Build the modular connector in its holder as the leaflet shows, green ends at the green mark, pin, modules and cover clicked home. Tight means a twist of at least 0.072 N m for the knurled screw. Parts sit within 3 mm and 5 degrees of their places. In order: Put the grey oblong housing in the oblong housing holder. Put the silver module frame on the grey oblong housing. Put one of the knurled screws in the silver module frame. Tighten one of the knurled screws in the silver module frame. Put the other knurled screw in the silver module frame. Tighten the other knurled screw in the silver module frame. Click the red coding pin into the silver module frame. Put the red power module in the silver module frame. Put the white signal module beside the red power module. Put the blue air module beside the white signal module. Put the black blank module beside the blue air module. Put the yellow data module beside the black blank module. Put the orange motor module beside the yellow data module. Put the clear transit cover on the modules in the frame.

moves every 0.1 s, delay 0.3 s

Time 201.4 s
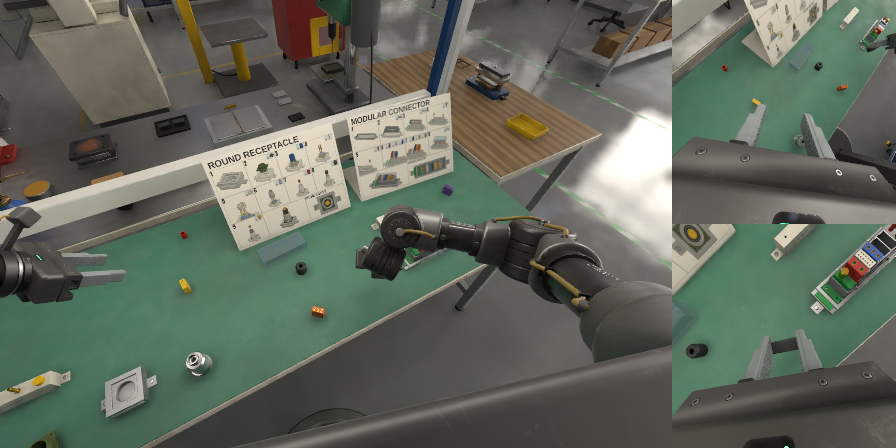C552 R528678364507587550599498490033e586607324 L393623325535579551583500444050e340553237 E489552

R544498531501524501500e502496502
R546498526501526502500
R546500519499526502500
R544502513498524503500
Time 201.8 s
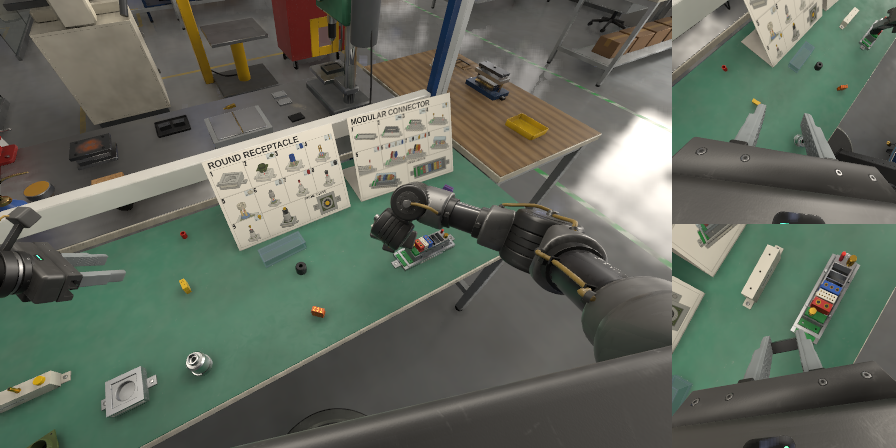C552 R546676383525585546589499454033e587603327 L393623325535579551583500444050e340553237 E489552

R539504507498523503500
R535506503498521503500
R528508500497517503500
R522510498498514503500
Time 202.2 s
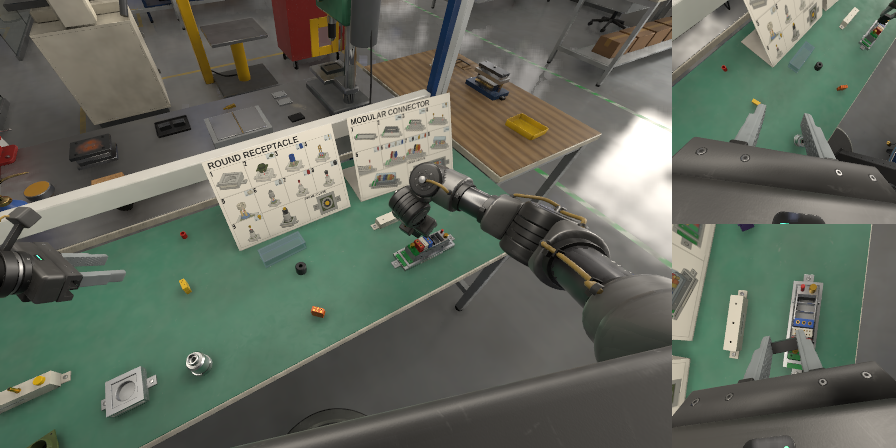C552 R563676390535587535569501428033e587601328 L393623325535579551583500444050e340553237 E489552

R512506499499508501500
R505502499
R500500500500500500500
hold
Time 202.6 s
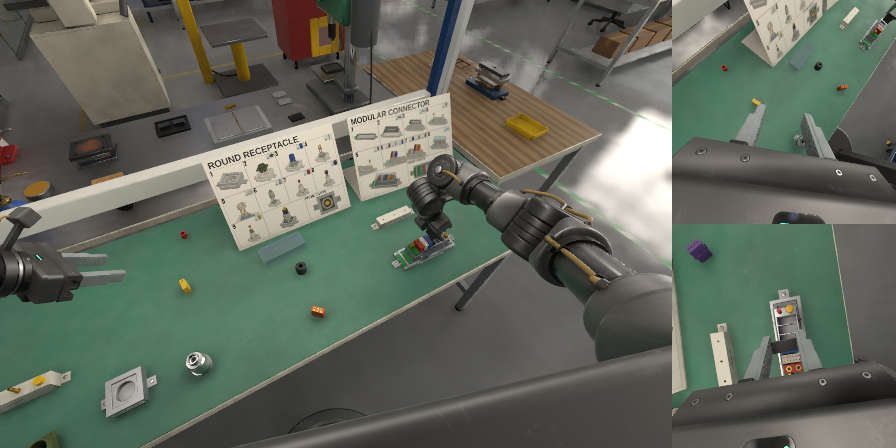C552 R576680391539590521546500411033e587600329 L393623325535579551583500444050e340553237 E489552

hold
R500501500
R500503501
R500507501
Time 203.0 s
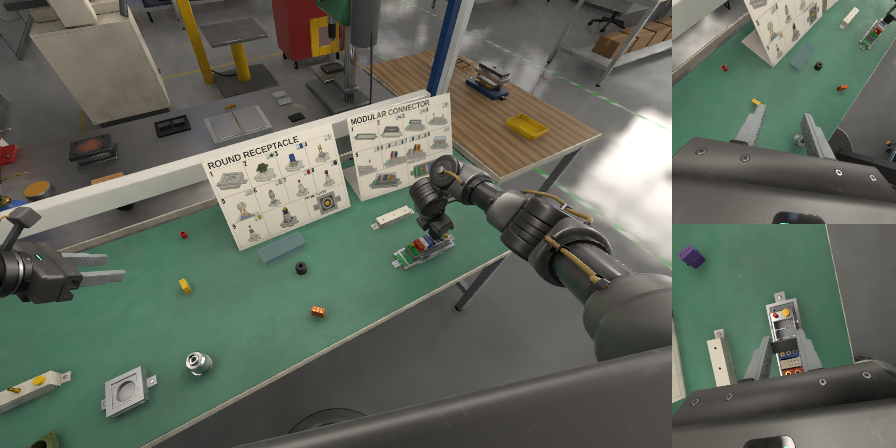C552 R577680391539590520546500411033e587600329 L393623325535579551583500444050e340553237 E489552

R500510500
R500511499
R500511500
R500508500
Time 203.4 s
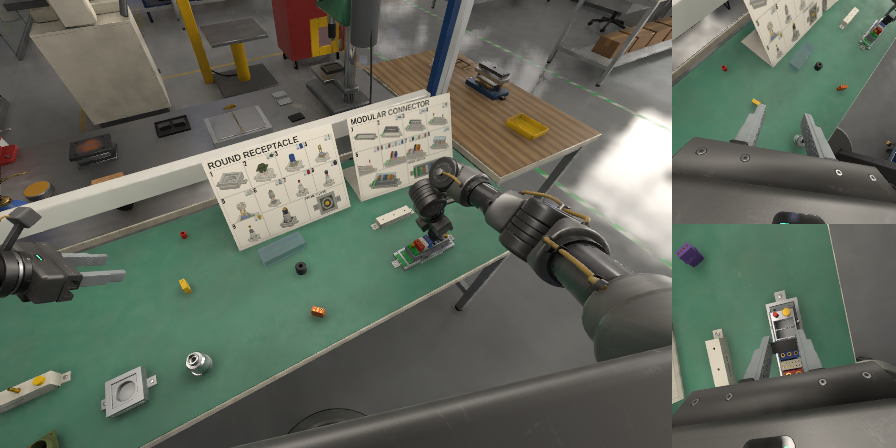C552 R577683391539590520546500411033e586601329 L393623325535579551583500444050e340553237 E489552

R500506500
R499504500
R499504499
R500503499
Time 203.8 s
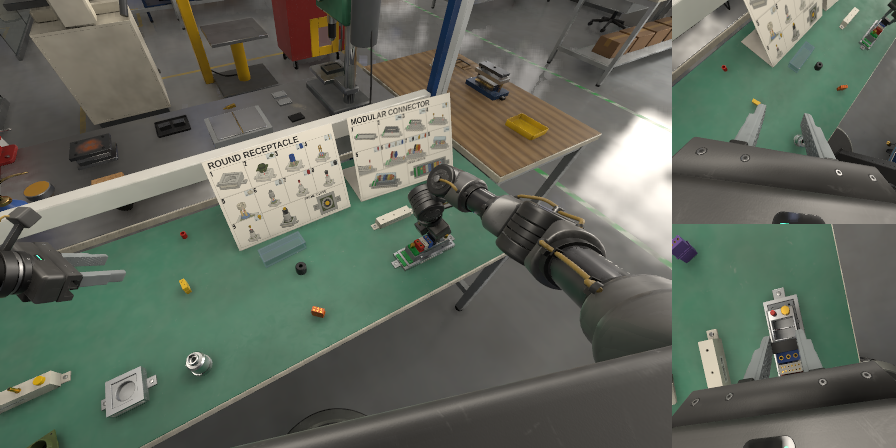C552 R577686391539590520546500411033e585602328 L393623325535579551583500444050e340553237 E489552

R500505500
hold
hold
hold
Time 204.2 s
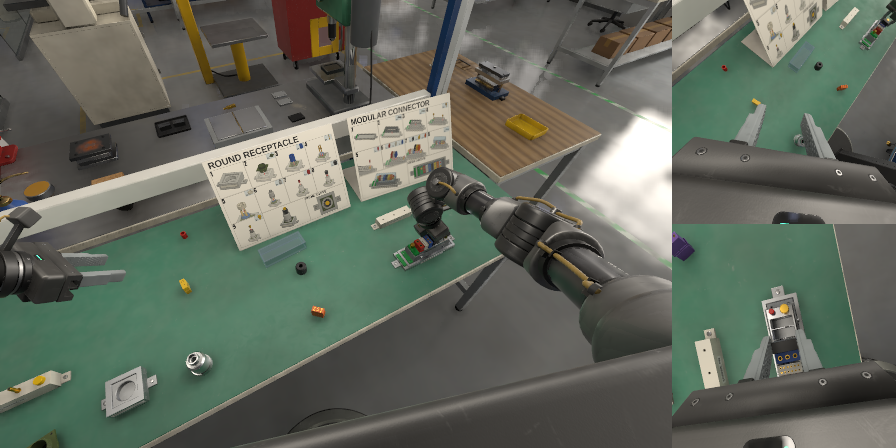C552 R577688391539590520546500411033e585603328 L393623325535579551583500444050e340553237 E489552

R500505500
R500509500
R500512500
R500512500
R501515500
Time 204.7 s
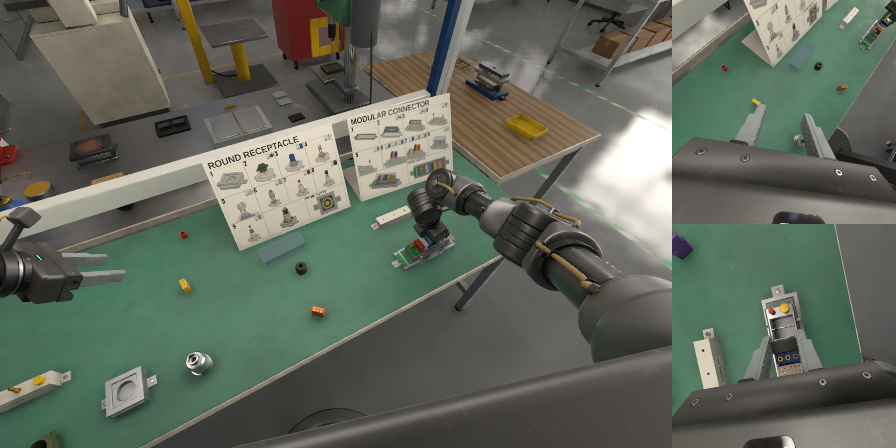C552 R577690391539590520546500411033e584603328 L393623325535579551583500444050e340553237 E489552

R501515500
R501516500
R501515500
R501509500
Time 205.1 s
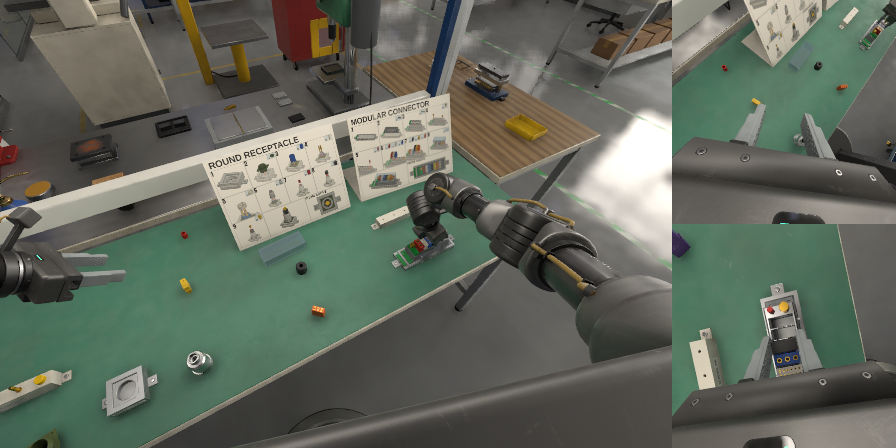C552 R577691392540589521546501411033e583603330 L394623326535579551583500444050e340553238 E489552

R501503500
R501502500
hold
hold
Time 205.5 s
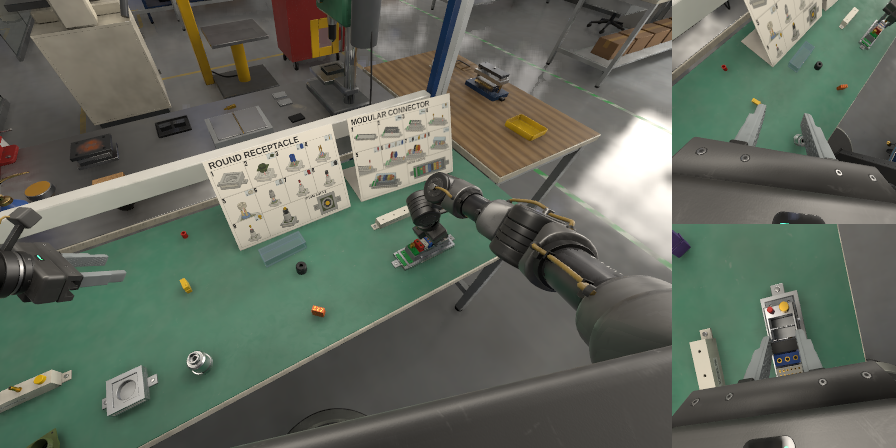C552 R577691391539590521546501411033e584603328 L393623325535579551583500444050e340553237 E489552

hold
R500501500499500500517 L499512508500502500510
L498525514499503501500
R500497500 L497536520499504501500
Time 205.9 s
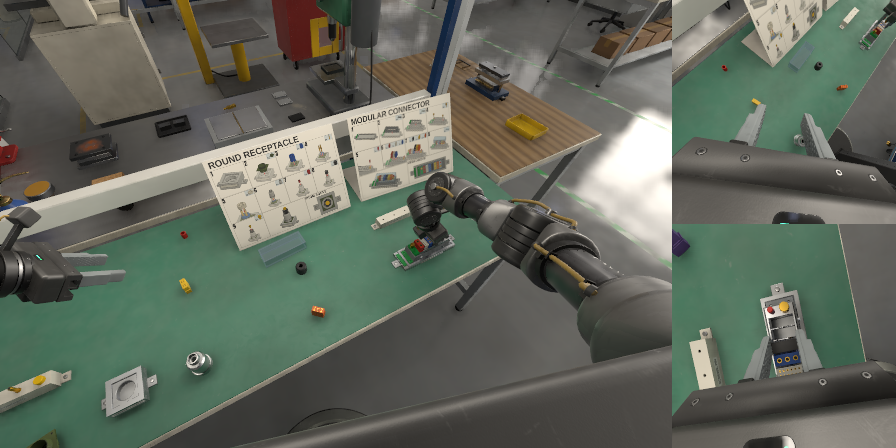C552 R577691391539590521546501411033e584603328 L393623325535579551583500444050e340553237 E489552

R500491500 L495541523499505501500
R501484500 L494544524499506501500
R502480500500499500500 L495546524499506501500
R508476499502495501500 L495546524499506501500
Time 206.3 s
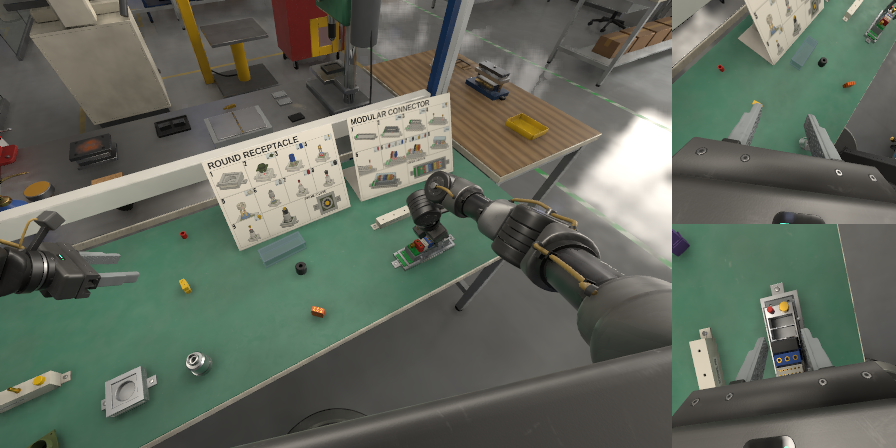C552 R576689391539590520546500411050e584603328 L392636333537580548579500439060e342558246 E489552

R516472498504491502500 L495546525499506501500
R525467496507486502500 L495546525499505502500e519522537
R529463494508481502500 L496545524500505502500e521522535
R530459487508477501500 L496543522500505502500
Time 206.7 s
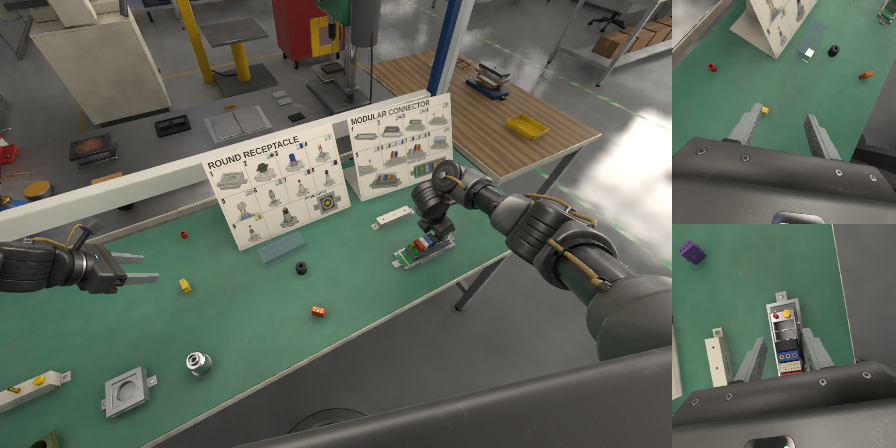C552 R579681390537590524550502414050e590601328 L390653342540581543574499432060e346565257 E489552

R528456483508476499500 L496540520499505501500
R524455478507475497500 L496536516499504501500
R519456474506474497500 L496532513500504501500
R515457469505474496500 L497529509500503501500
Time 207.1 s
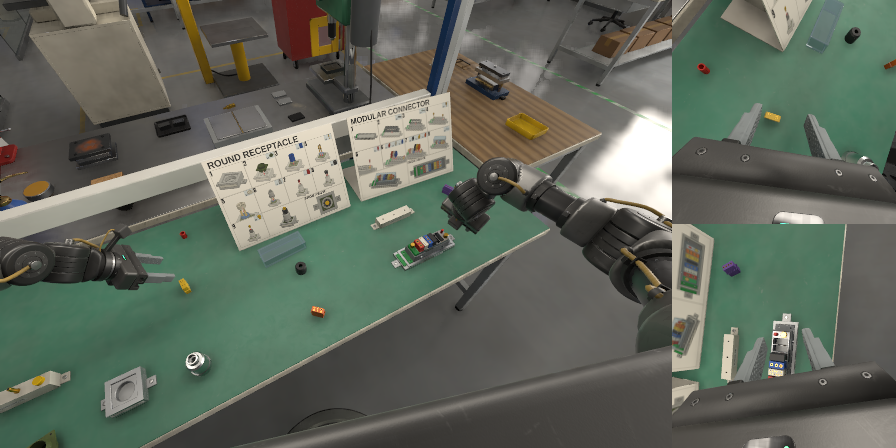C552 R591662386525585546575513435050e621591314 L388674353542582538567499426060e357578276 E489552

R513457465505474495500 L499524504
R508459463504474495500 L500513501500500501500
R505461461502474495500 L500504500
R502464460501476495500
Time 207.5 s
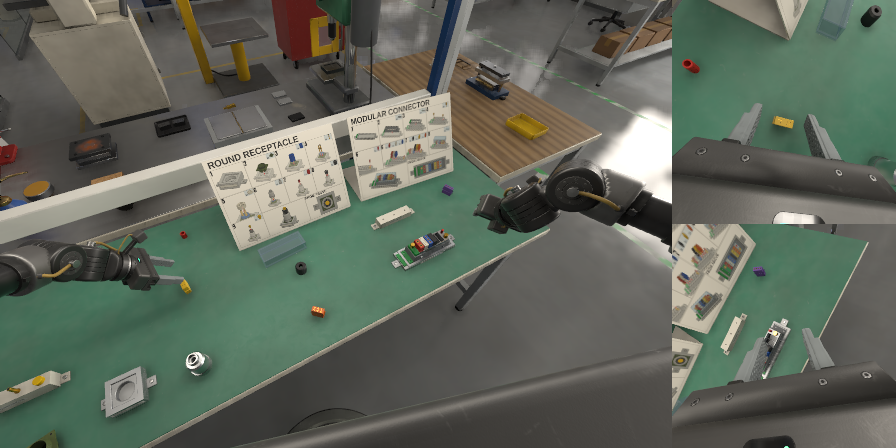C552 R599644373510580559594511469050e643575296 L387687357544583535564499423060e367586284 E489552

R500468462501478495500
R498474465500480495500
R498479470500483496500
R498487482500490498500
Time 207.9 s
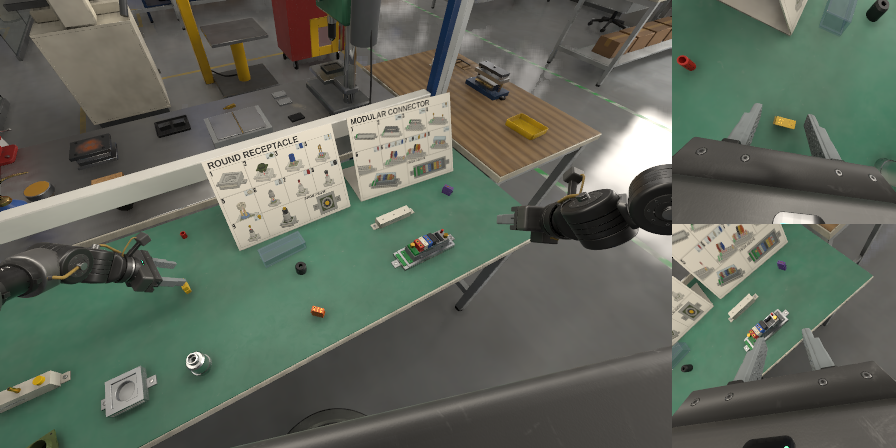C552 R600630359497578562600505499050e651559283 L387688357543583536564500423060e368587284 E489552

L500500500
R500500500
hold
L501502500
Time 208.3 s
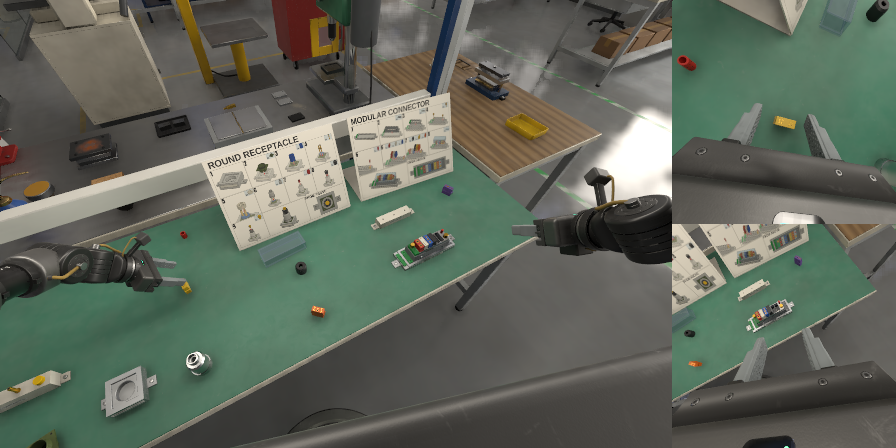C552 R599622349489579561598500519050e655543272 L387688357543583536564500423060e368587284 E489552

L503509498500502500500
L505516496500504500486
L505520496500504500500
L504520498500503500500
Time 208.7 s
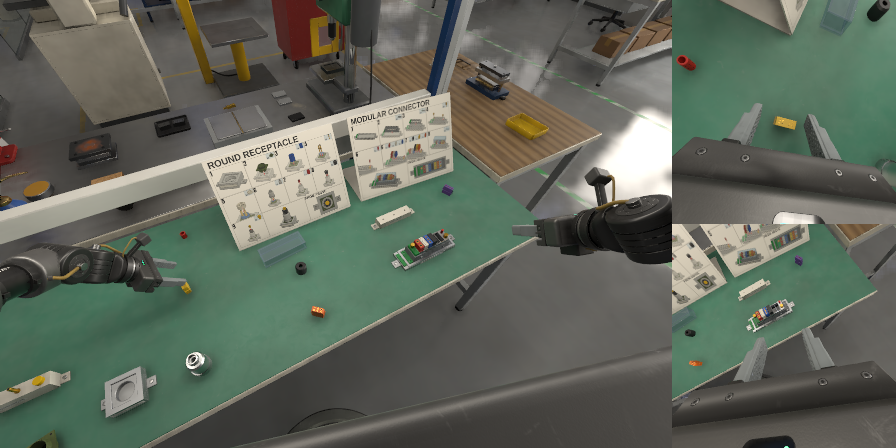C552 R599622349488579561598500519050e655543272 L387688357543583536564500423060e368587284 E489552

L502517499
L501514499500501500500
hold
hold
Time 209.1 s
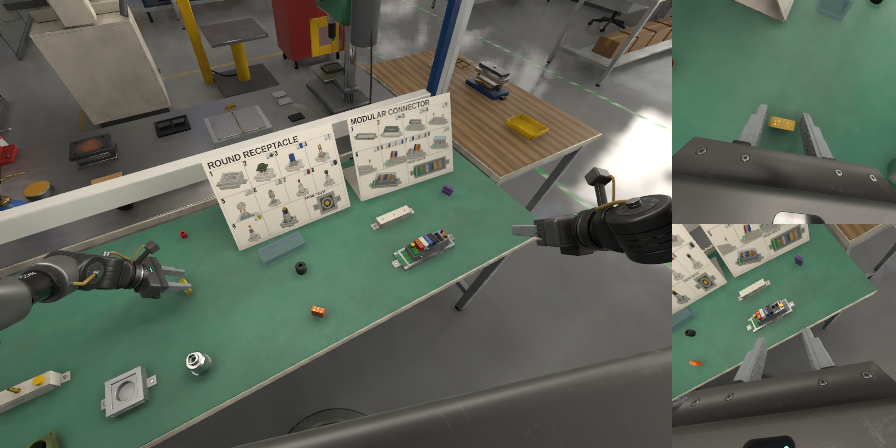C552 R599622349489579561598500519050e655543272 L389696356545583533559500420046e374593286 E489552

L499500500
L499500500500500500460
L500500500500500500460
L500500500500500500460
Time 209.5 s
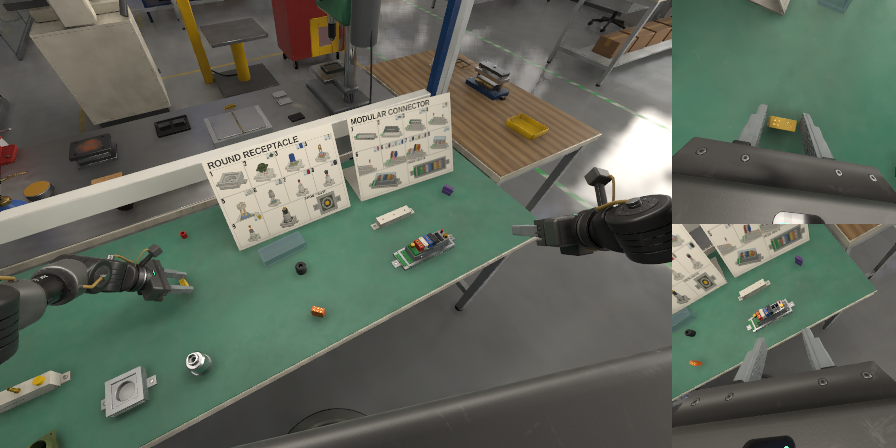C552 R599622349488579561598500519050e655543272 L389699356545583533559500419046e377596287 E489552

L500500500500500500461
hold
hold
L500497500
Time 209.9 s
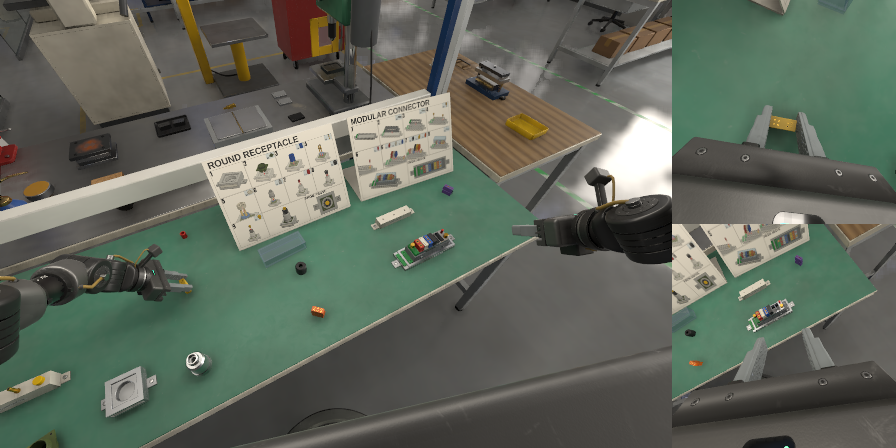C552 R599622349488579561598500519050e655543272 L389699356545583533559500419033e377597287 E489552

L500491500
L500484500
L500477500
L500478500
L500488499500500500500
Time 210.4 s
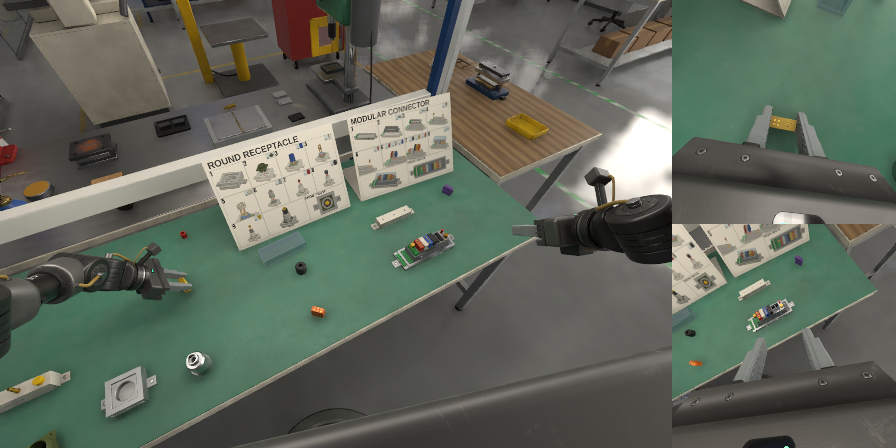C552 R599622349488579561598500519050e655543272 L389697356545583533559500419033e375595287 E489552

hold
hold
hold
L500488501
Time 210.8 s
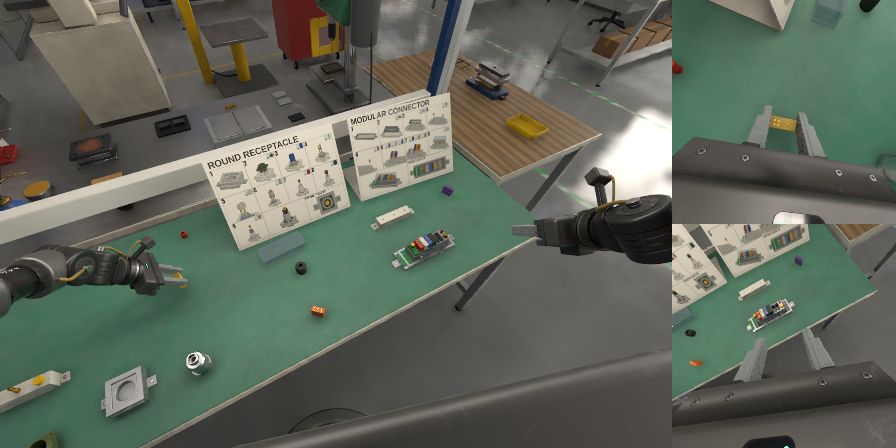C552 R599622349488579561598500519050e655543272 L389690356545583533559500419033e369589285 E489552

L501476503500498500500
L503471511500488500500
L507475518500477500500
L508481524500470500500
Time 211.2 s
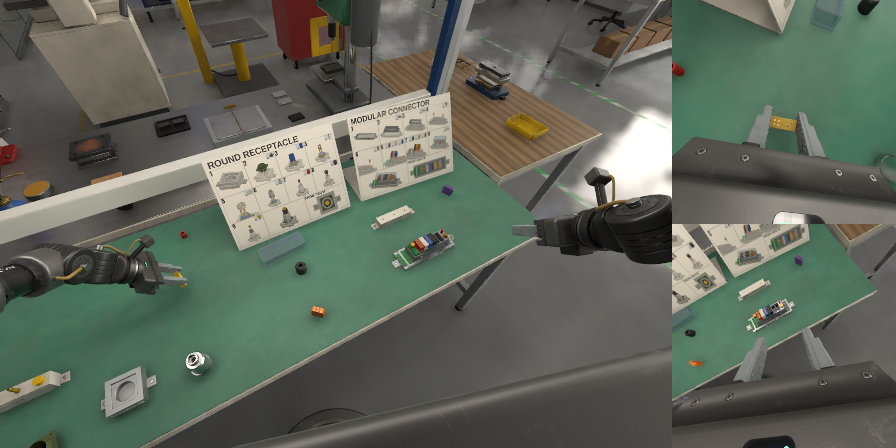C552 R599622349489579561598500519050e655543271 L389687356545583533560500420033e368587285 E489552

L509486528500467499500
L511491531500466499500
L511493531501467500500
L511495529500471501500
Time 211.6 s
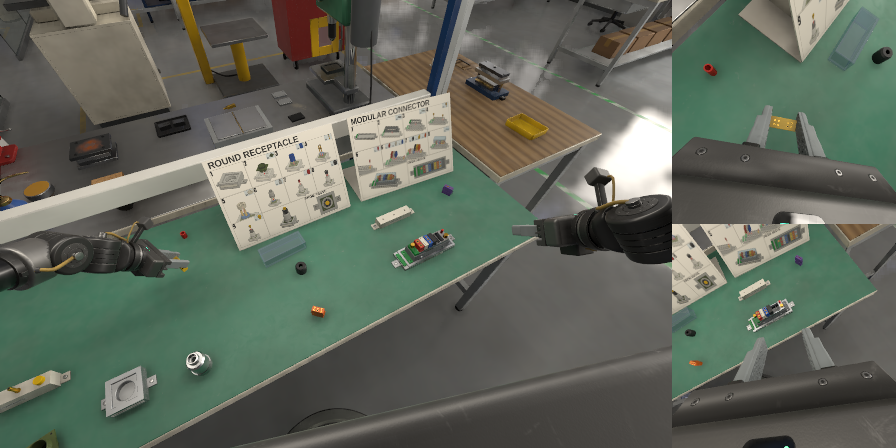C552 R599622349489579561598500519050e655543272 L392677366528583548587500450033e364583282 E489552

L510495525500478500500
L506497516500488500500
hold
L500500500500499500500
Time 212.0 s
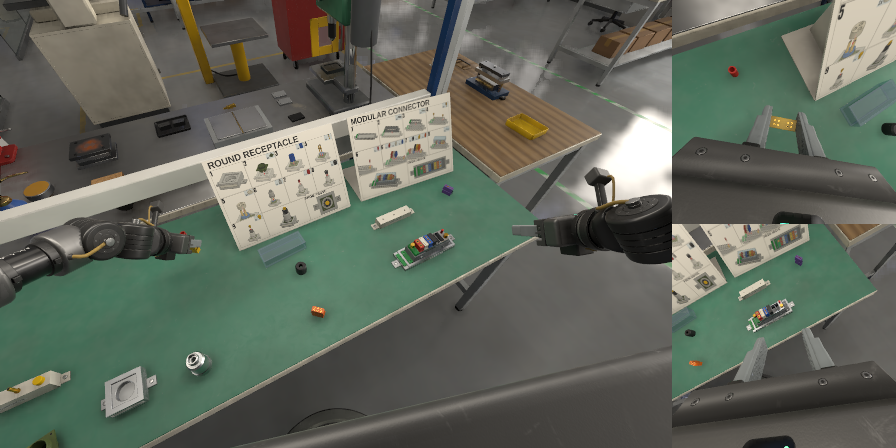C552 R599622349489579561598500519050e655543272 L397675377508583555599499486033e369586286 E489552

hold
hold
hold
B500500495
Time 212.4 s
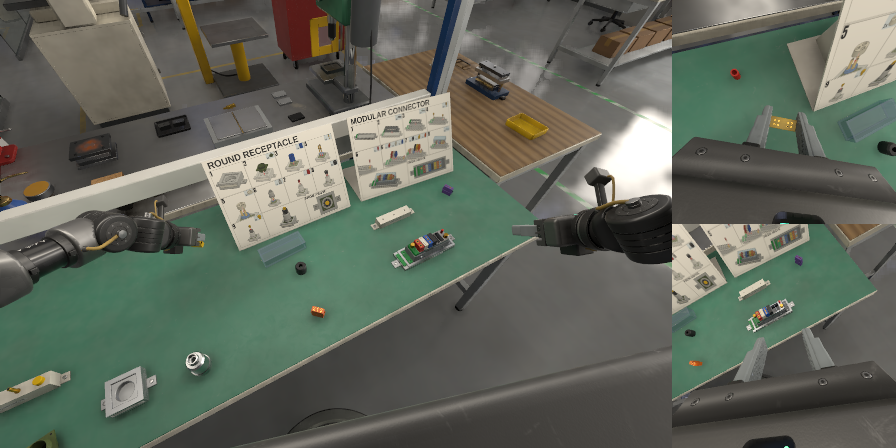C552 R599622349488579561598500519050e655543272 L397674380504583556600499494033e373587290 E489552

B500500487
B500500476
R501500499 L501499500 B500500467
B500500459
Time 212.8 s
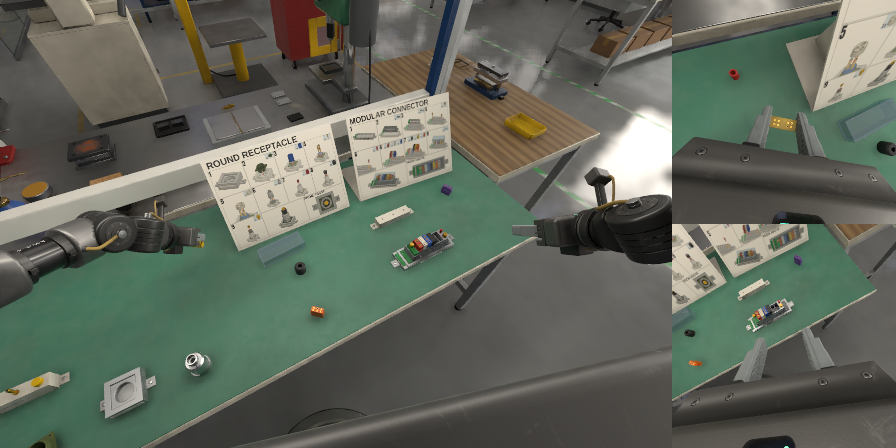C552 R599622349489579561598500519050e655543272 L398674379504583556600499494033e372587289 E489552

R502500499 L502499501 B500500452
B500500444
B500500437
R500500499 B500500431
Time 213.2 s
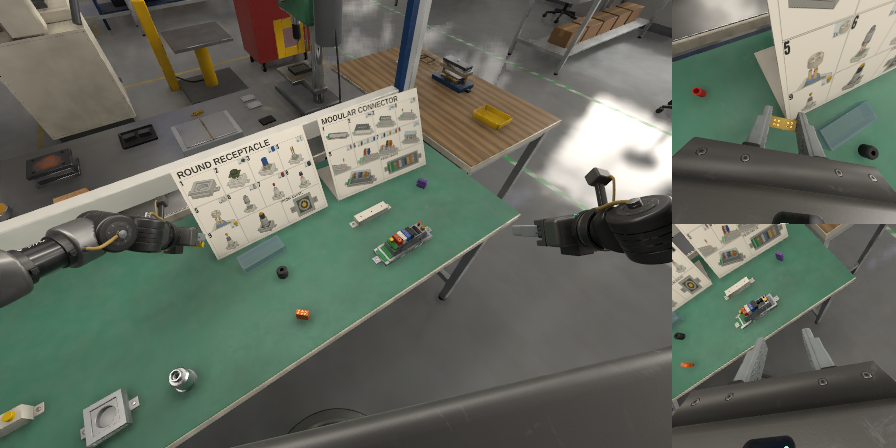C552 R600622349489579561598500519050e654543274 L398674380504583556600499493033e371587287 E489552

L501499500 B500500428
R501500499 B500500424
B500500422
B500500421
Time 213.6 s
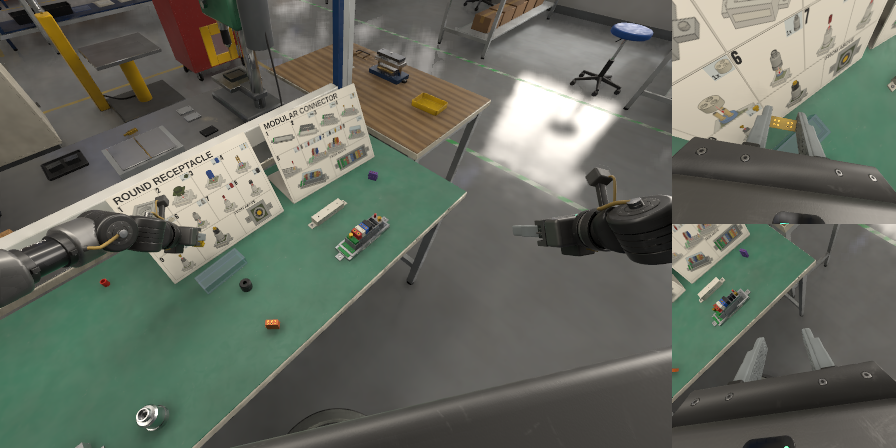C552 R600622348489579561598500519050e654542276 L398674380504583556600499493033e371587286 E489552

B500500420
B500500421
B500500424
B500500427
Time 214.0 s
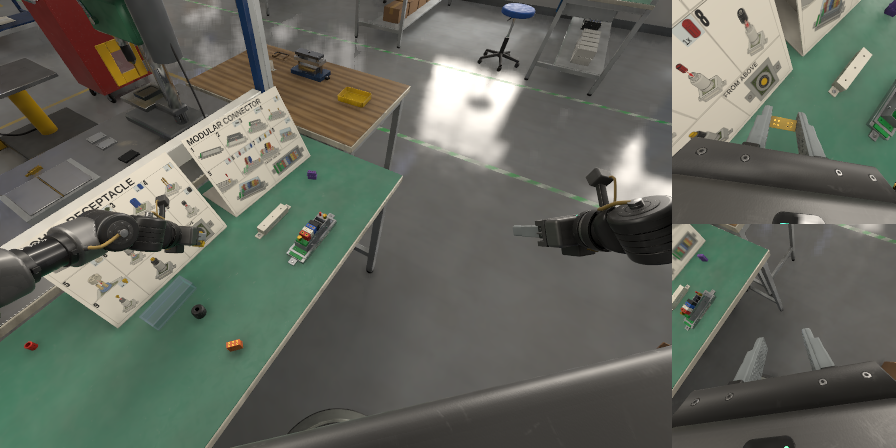C552 R600622348488579561598500519050e653542276 L398674380504583556600499493033e371587286 E489552

B500500430
B500500435
B500500442
L499500499 B500500450
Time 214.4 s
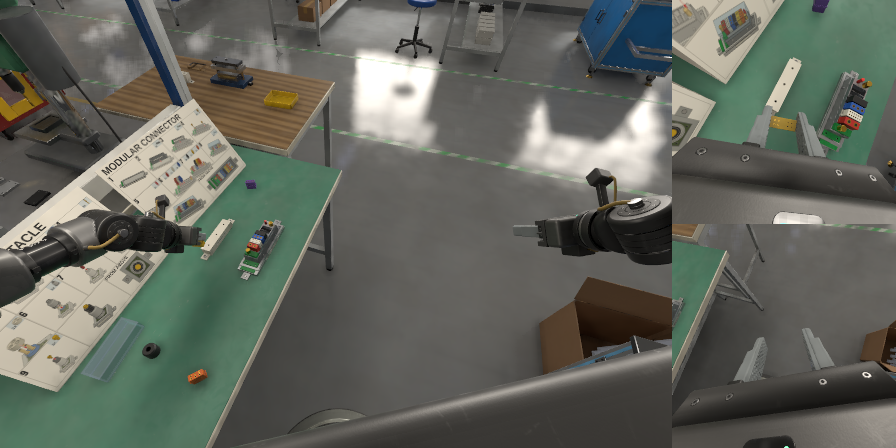C552 R600622348488579561598500519050e653542275 L398674380504583556600500493033e371587287 E489552

B500500457
L499500499 B500500466
R498500500 L499500499 B500500475
R498500501 B500500484
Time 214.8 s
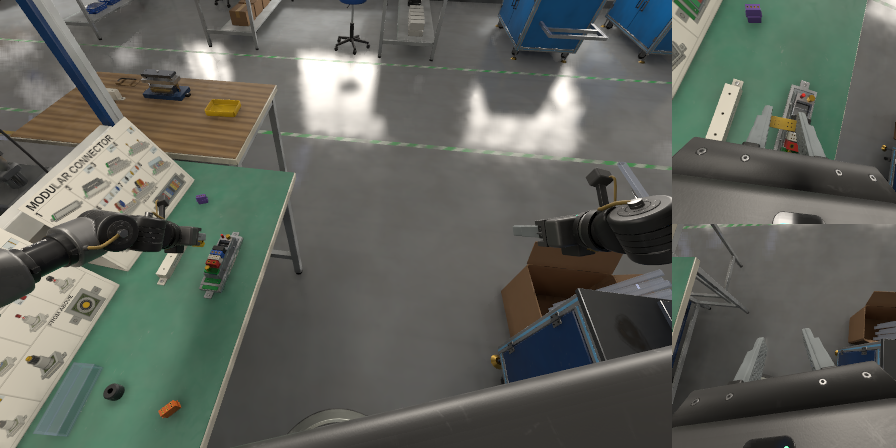C552 R600622348488579561598500519050e654542274 L398674380504583556600500493033e372587288 E489552

R498499501 L498500499
hold
hold
hold
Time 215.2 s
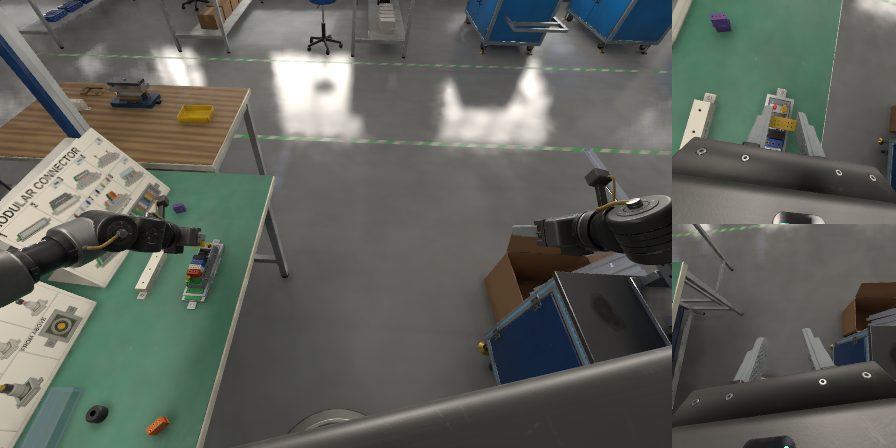C552 R599622349488579561598500519050e654543272 L398674380504583556600500494033e372587290 E489552

hold
hold
L500506499
L499512499
